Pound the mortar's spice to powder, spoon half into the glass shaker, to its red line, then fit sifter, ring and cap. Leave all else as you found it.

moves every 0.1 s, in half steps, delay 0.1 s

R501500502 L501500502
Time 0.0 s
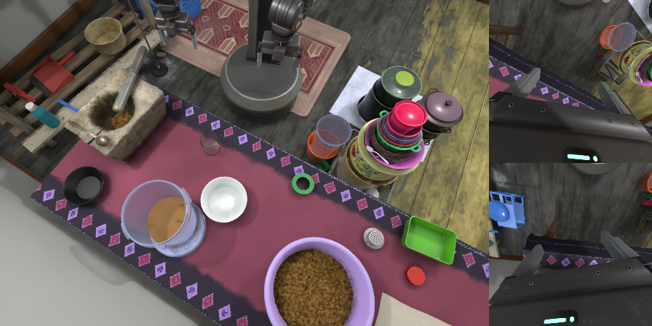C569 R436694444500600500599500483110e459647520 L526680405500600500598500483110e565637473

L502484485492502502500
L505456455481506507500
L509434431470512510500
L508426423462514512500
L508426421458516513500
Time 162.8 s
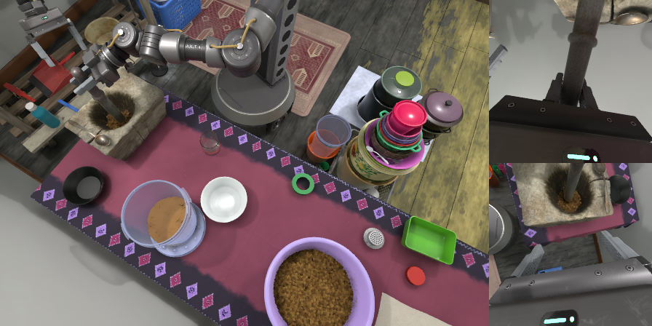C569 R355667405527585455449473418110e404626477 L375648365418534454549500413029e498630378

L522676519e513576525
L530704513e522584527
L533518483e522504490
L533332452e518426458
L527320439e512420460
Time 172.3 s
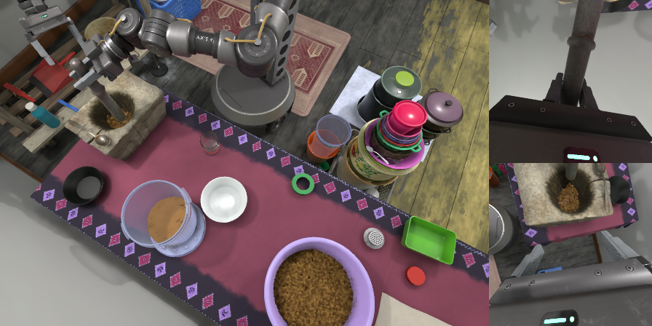C569 R355666405527585455449473418110e404626477 L386643359419535454549500413029e507625371

L471608562e459554542
L494386531e478464496
L518304506e491428473
L518346506e491448482
L512508515e495508505
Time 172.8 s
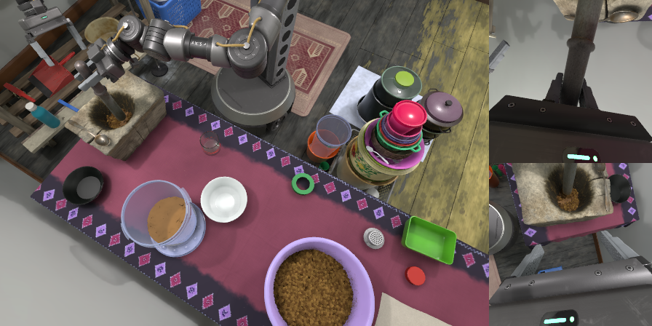C569 R354667405527585455449473418110e404626477 L381646367418534454549500413029e503628375

L490654525e487558530
L485724531e479586551
L513588524e496536518
L543410513e524468473
L559312505e534446458
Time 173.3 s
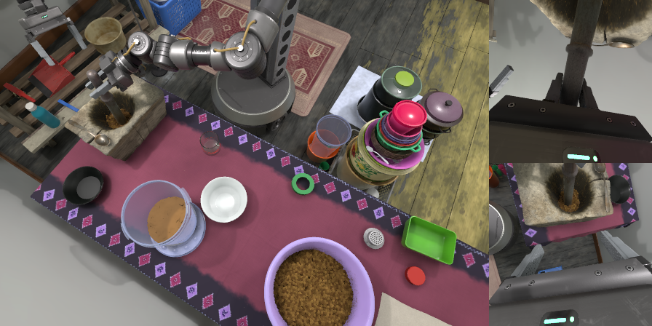C569 R355667405527585455449473418110e404626477 L381667371418534453550500413029e502636379

L560330500e530456467
L555426506e529488484
L514556505e511520503
L467636499e476540527
L443694497e446560552
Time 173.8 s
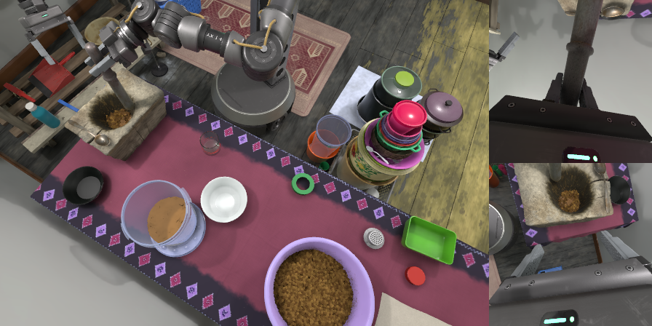C569 R355666406527585455449473418110e404626477 L392645372418534454549501413029e511631372

L454594500e450532538
L482426511e471476501
L504306515e482438480
L505306511e481444484
L507410512e485476498
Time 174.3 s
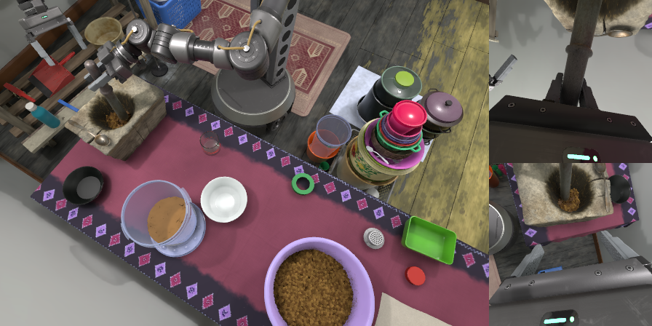C569 R355667405527585455449473418110e404627477 L382652372419535454549500413029e503632376

L492562510e489518513
L474668503e482550532
L476710502e470570550
L496554522e481524522
L517378547e494468487
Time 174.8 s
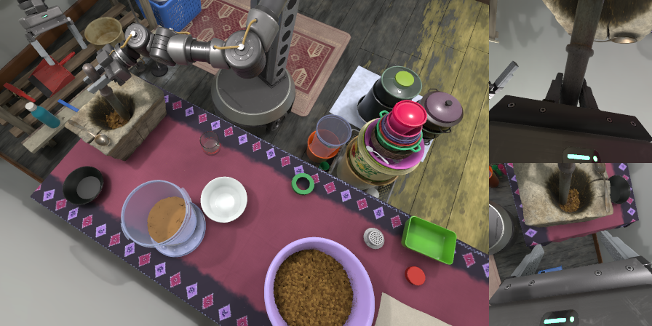C569 R355667405527585455449473418110e404627477 L379667372418534453550500413029e500637380

L526302559e495456481
L529344552e492474492
L525454541e496496501
L502584501e503512503
L483670459e500530515
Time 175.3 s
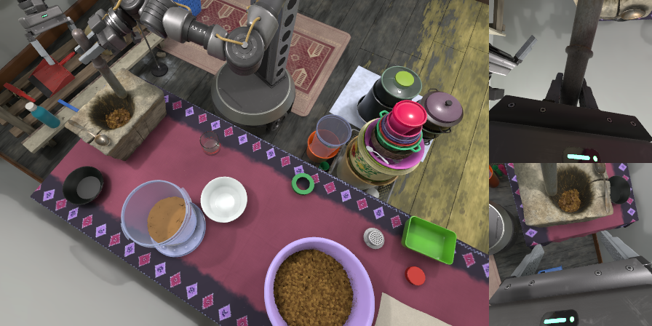C569 R355666406527585455449473418110e404626477 L384642383418535454549500413029e500632378

L479696444e492544525
L481518462e488492503
L490336501e483446484
L499286519e478442487
L502356516
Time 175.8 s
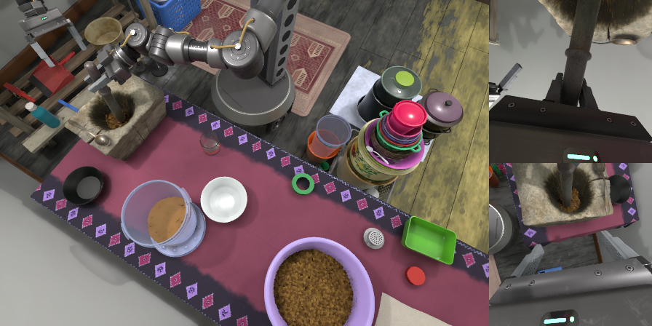C569 R355667405527585455449473418110e404626477 L379658374419535454549499413029e500632378

L497524503
L487664481e494544522
L489718466e491566536
L502550475e494512508
L511340495e498444476
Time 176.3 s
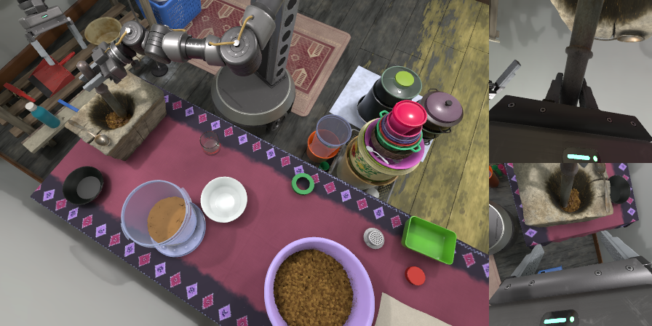C569 R355667405527585455449473418110e404626477 L376666372418534454550500413030e498635380

L514286507e495430472
L509352502e488450487
hold
hold
hold
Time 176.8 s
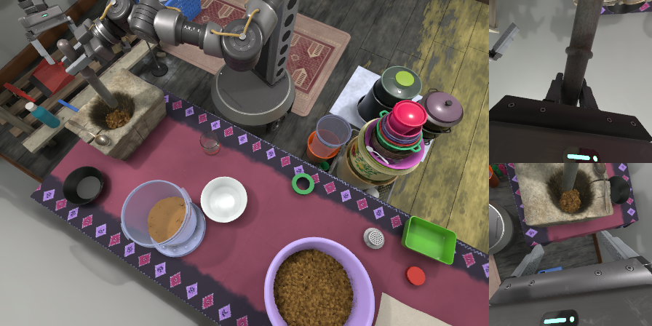C569 R355666406527585455449473418110e404626477 L378640371419535454549500413029e498626376

hold
hold
hold
L470496550
L442524578
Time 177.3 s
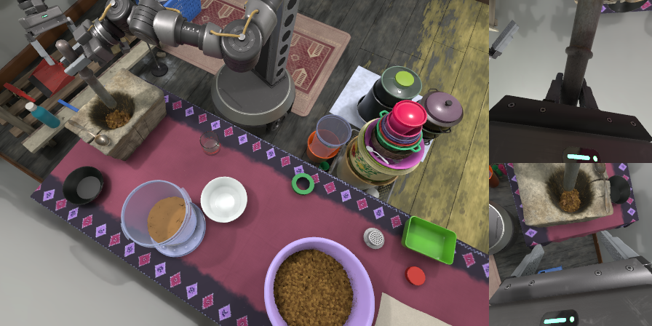C569 R355666405527585455449473418110e404626477 L378640370418534454549500413029e498625376

L468630550e461542541
L523708484e515566519
L547580452e535520484
L521360472e507448473
L497296497e486428479
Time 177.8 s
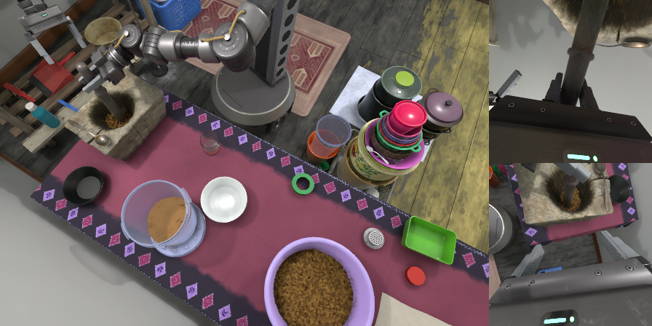C569 R354667406527585455449473418110e404626478 L375666374419534452550497413030e495633381

L496394509
L505594503
L516724475e510586530
L506624461e494538518
L468380473e459438501
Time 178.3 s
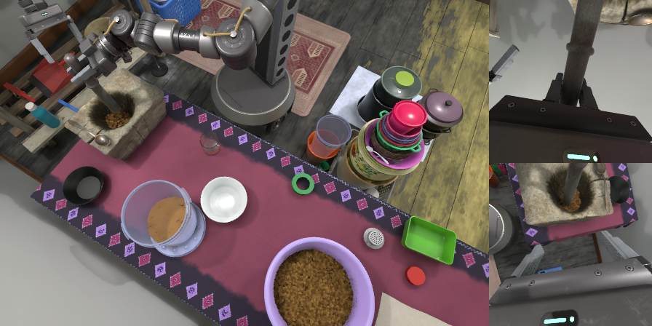C569 R355666406527585455449472419110e404626478 L374661372418535454549501413029e496632380

L442294501e437408504
L443364513e436442523
L499574519e483532523
L556710508e533598516
L576624498e553562488
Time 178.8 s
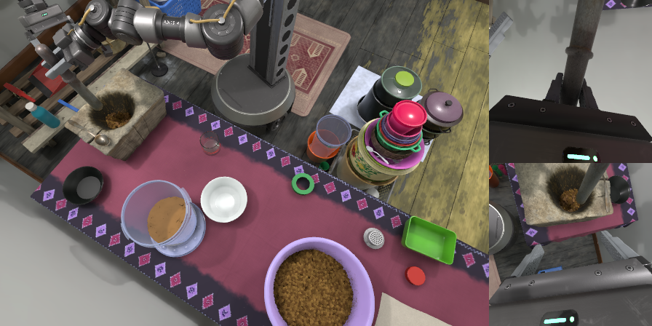C569 R355666407527585454449472419110e404626477 L364645369418533454549501413029e488623382

L546384494e526460466
L511288501e496420470
L503366505e489450489
L515582510e505538511
L532724498e515592527
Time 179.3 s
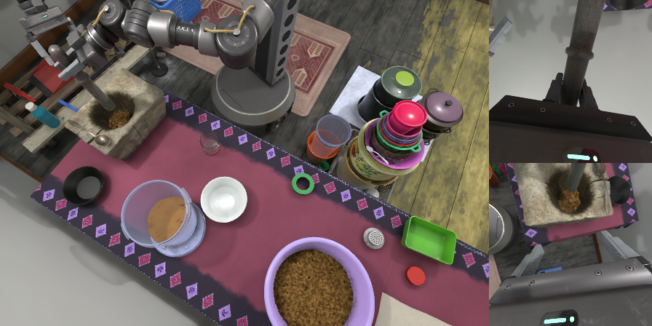C569 R355666406527585455449473418110e404626477 L374641368418534454549500413029e495623377

L530632473e517548508
L505386449e500442477
L488290441e482400472
L484366457
L502572508
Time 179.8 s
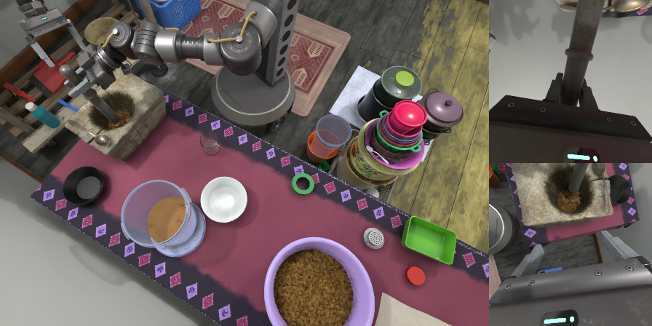C569 R355667405527585455449473418110e404626477 L375645359418534453550500413029e498622375

L518708551e495606543
L527618561e506564521
L523386533e506462482
L518282499e499412465
L516358504
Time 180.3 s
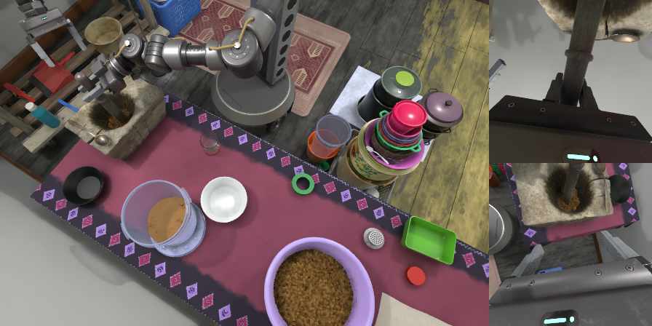C569 R354667405527585455449473418110e404626477 L377658365419535454550501413029e500630377

L515558517e501528510
L511716526e496592538
L524672519e509572525
L539452490e527482478
L550294462e536416449
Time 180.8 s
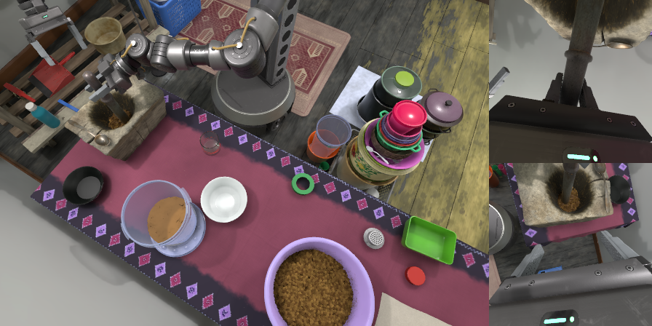C569 R355667405527585455449473418110e404626477 L379669368418534454549501413029e501635378

L549314460e532428458
L535450476e519484487
L490620509e484552525
L453708542e446594562
L462590552e451550542
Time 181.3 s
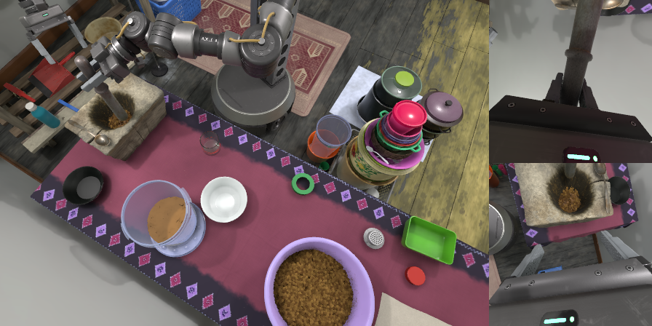C569 R356666406527585455449473418110e404626477 L387650361419535453550500413029e508627372

L494372531e478458494
L519280507e492420471
L521342509e491446484
L509508512e493506506
L484652519e483556529
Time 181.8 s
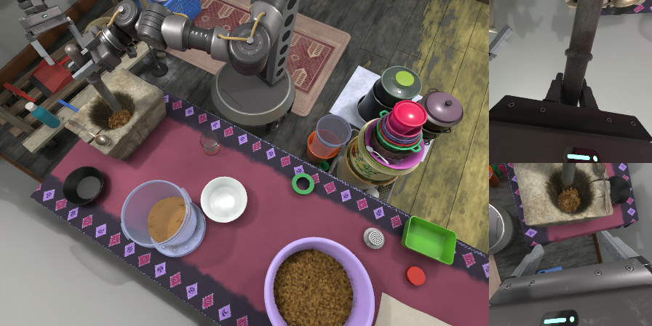C569 R356666406527585455449473418110e404626477 L383641368419535454549500413029e503625373

L478724525e470586551
L505600526e490542523
L537402523e517472479
L560302521e532442458
L559320513e529454467
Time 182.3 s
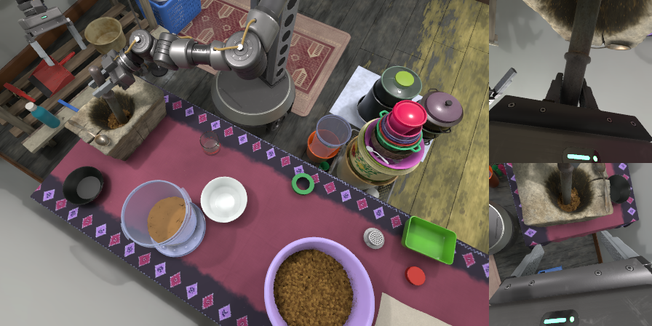C569 R354667405527585455449473418110e404626477 L382664372419535454549499413029e503634377

L553420513e526486483
L514544505e511516501
L473626493e483534521
L450678484e456552543
L456618489e453538540
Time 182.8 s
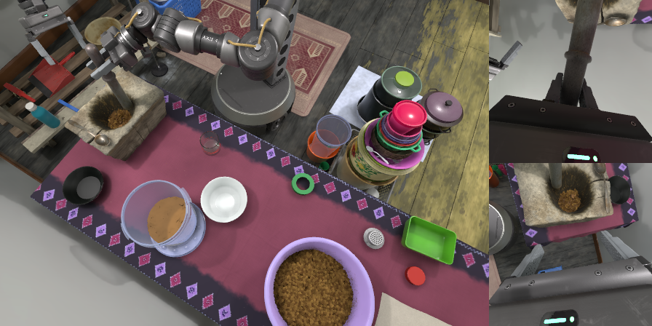C569 R355666405527585455449473418110e404626477 L388653373418535454549501413029e508631373

L478450502e469486508
L499308513e483438482
L506294513e483434482
L508382514
L494538510
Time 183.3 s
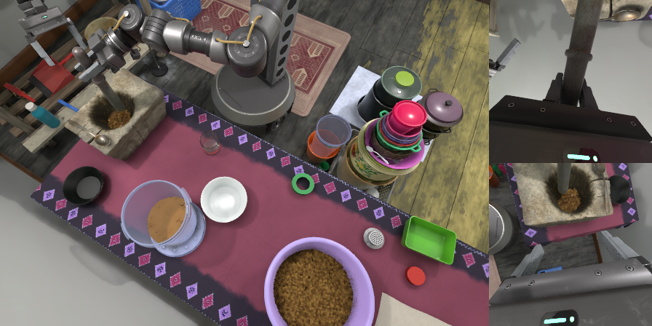C569 R355667405527585455449473418110e404626477 L382644372418534454549500413029e502627375

L475656498e481548530
L472718495e468572550
L492568515e477524523
L511374549e487466491
L520294567e488452485
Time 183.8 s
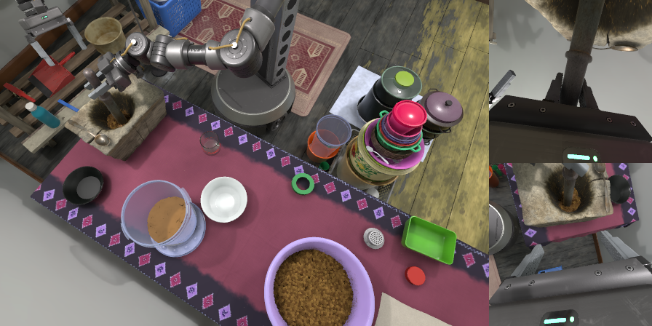C569 R355667405527585455449473418110e404626477 L378668372419534453550498413029e498635380

L518344559e481470499
L515472541e489498505
L501602496e502516506
L492686448e502540516
L492658440e500536516
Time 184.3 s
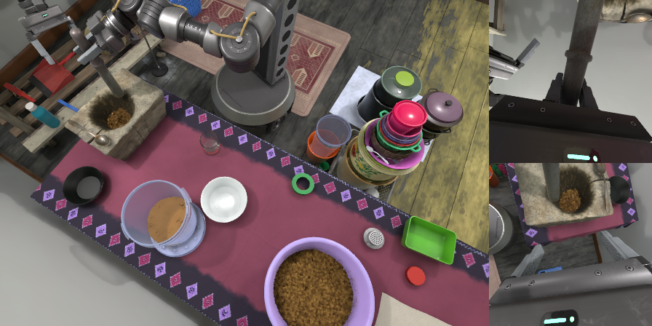C569 R355666406527585455449473418110e404626477 L380648383418534453550500413029e497630378

L494454469e494480493
L495296503e485436481
L496294516e480440487
L501416512e480476503
L496592493e493528514
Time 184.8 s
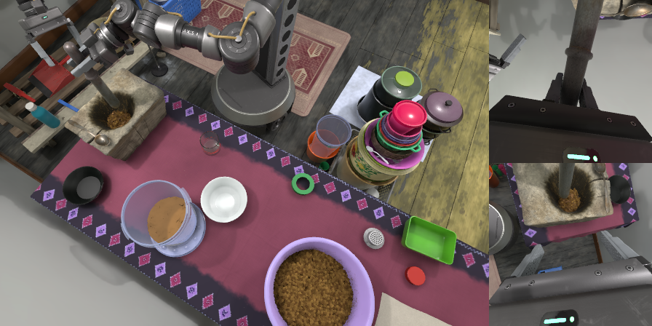C569 R355667405527585455449473418110e404626477 L378642375419535453550500413029e497626377

L491712467e494568533
L501658465e496550524
L510436485e501474487
L516288504e501422467
L510312506
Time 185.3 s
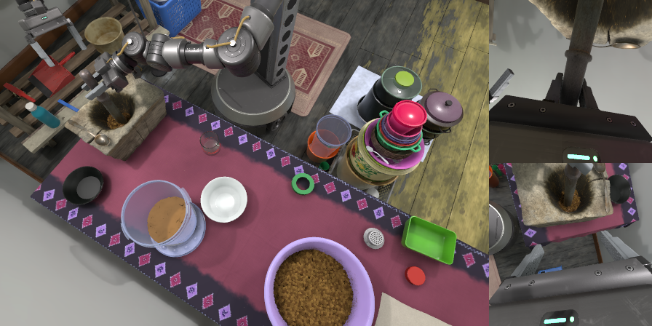C569 R355667405527585455449473418110e404626477 L376664370419535454549499413029e498632379

L510412506
hold
hold
L502488501
hold
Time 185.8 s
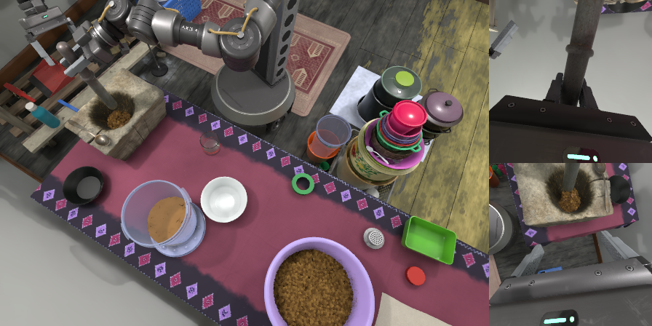C569 R355667405527585455449473418110e404626477 L377641369418535454549500413029e498624375

hold
hold
hold
hold
L461498539
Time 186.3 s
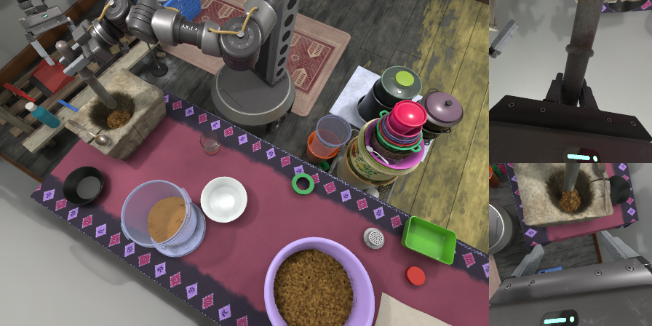C569 R355667405527585455449473418110e404626477 L377640370418534454549500413029e498623375

L431520568e417504555
L461628546e453544548
L527708486e518576520
L553584457e539526483
L528360474e513448470
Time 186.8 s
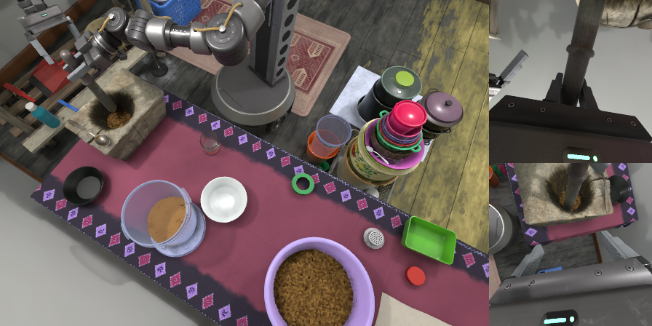C569 R354667407527585454449473419110e404626477 L370662376419535453550498413030e491630382

L501292498e491426475
L500396506e486464495
L507596504e501536512
L521726478e512592530
L511628462e499546519
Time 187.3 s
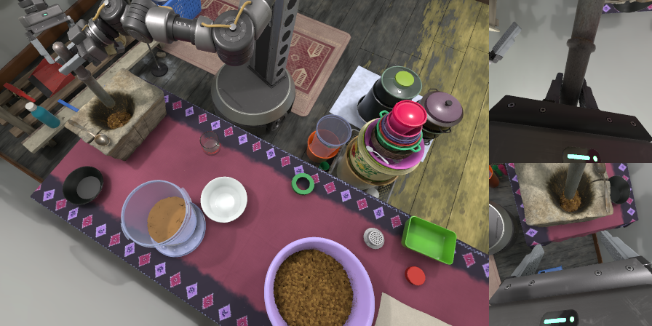C569 R355666407527585454449472418110e404626477 L372645372418534454549501413029e494624378

L472384466e467440499
L444304486e443408503
L448370497e441438518
L498572515e483534523
L555708520e528604519
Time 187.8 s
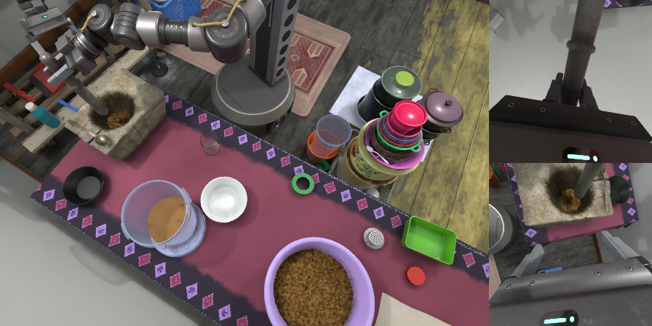C569 R355666406527585455449473418110e404626477 L365642365418534454549500413029e489620380

L572616514e545562492
L545388505e527462468
L510296499e500418469
L503370503e491450488
L518580512e503536510
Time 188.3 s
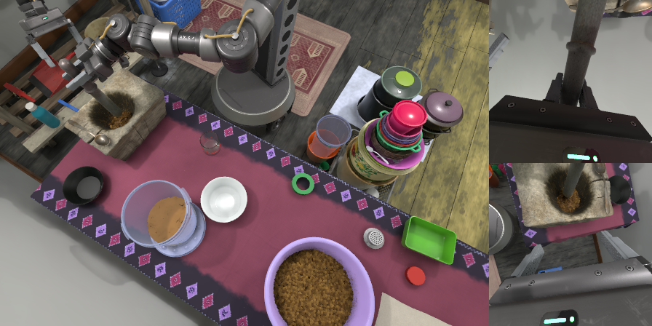C569 R355667404527585455449473418110e404626477 L373644366418534454549500413029e496622376

L533722506e512594528
L534628481e517550508
L514384451e508444475
L502296437e496406468
L495370452e488440487
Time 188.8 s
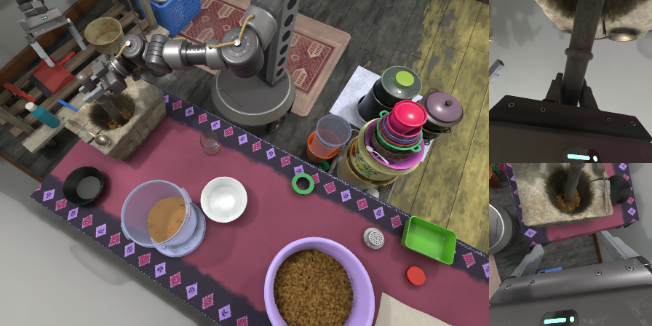C569 R355667404527585455449473418110e404626477 L377659362418535454549500413029e500627376

L503572505e486536518
L506704552e479602547
L512612567e491562527
L514382538e500462485
L519288501e503414466
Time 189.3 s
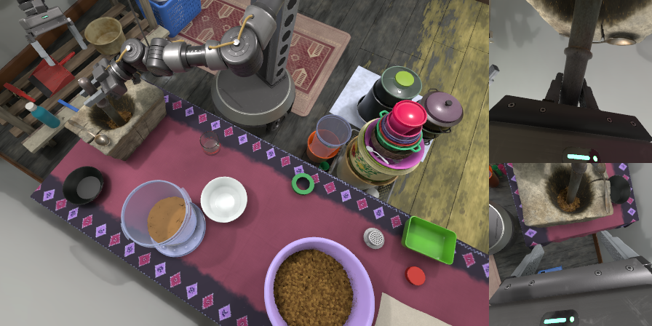C569 R355667405527585455449473418110e404626477 L376667365418535455549502413030e499632378

L518354504
L514550515
L505708528e490592540
L515682525e498576530
L535474501e523490484
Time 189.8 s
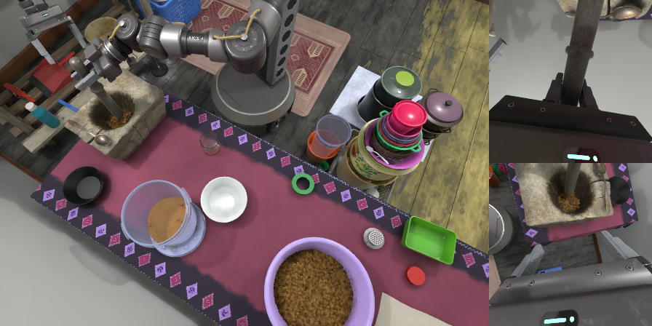C569 R355666406527585455449473418110e404626477 L379659367419535454549500413029e500629376

L555306475e540422450
L557304466e541426454
L547418475e531470477
L501584502e494540516
L451694528e445586556
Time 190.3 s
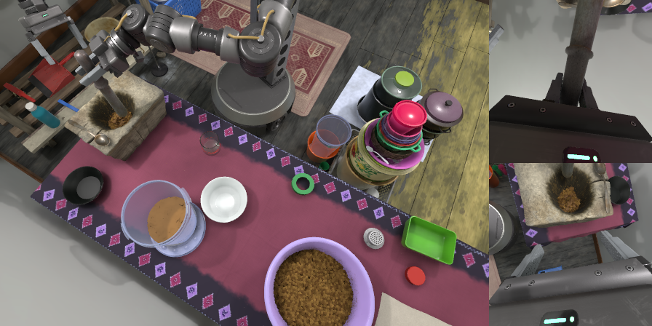C569 R356666406527585455449472418110e404626477 L389643363419535454549500413029e509623370

L447652543e436570556
L479448530e467484509
L509300512e489422474
L518308512
L516434512
